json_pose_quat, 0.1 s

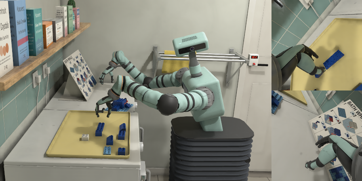R 639 -414 927, -1 0 -100, 86 51 -1, 64, tips 13 1 104, 18 78 105, 3 78 105. L 614 236 936, 0 0 -100, -100 1 0, 23, tips 13 -15 104, 13 -64 105, 5 -36 62. Base. Camera 497 1696 1527, -3 -95 -30, -100 2 4
{"right": {"position": [0.639, -0.414, 0.927], "rotation": [0.003, -0.495, -0.869, 0.001], "gripper": 0.064, "thumb": [0.013, 0.001, 0.104], "index": [0.018, 0.078, 0.105], "middle": [0.003, 0.078, 0.105]}, "left": {"position": [0.614, 0.236, 0.936], "rotation": [0.001, 0.703, -0.711, 0.002], "gripper": 0.023, "thumb": [0.013, -0.015, 0.104], "index": [0.013, -0.064, 0.105], "middle": [0.005, -0.036, 0.062]}, "base": [0.000, 0.000, 0.000]}

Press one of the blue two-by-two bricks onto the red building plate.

{"right": {"position": [0.639, -0.413, 0.926], "thumb": [0.012, 0.000, 0.104], "index": [0.018, 0.077, 0.106], "middle": [0.003, 0.077, 0.105]}, "left": {"position": [0.628, 0.280, 0.916], "rotation": [-0.001, 0.721, -0.693, 0.001], "thumb": [0.013, -0.016, 0.104]}}
